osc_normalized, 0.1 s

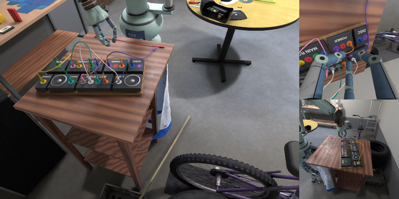R 512 64 1031, 10 35 -93, 50 79 35, 21, tips 0 -18 146, 15 9 147, -16 9 147. Base. Camera 1146 456 1478, -60 -21 -77, -27 96 -5

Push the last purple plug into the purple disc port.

[-0.098, 0.087, -0.042, -0.055, 0.072, -0.158, 0.70, 0.000, 0.000, 0.000, 0.000, 0.000, 0.000, 0.000, 0.000, 0.000, 0.000, 0.000, 0.000]
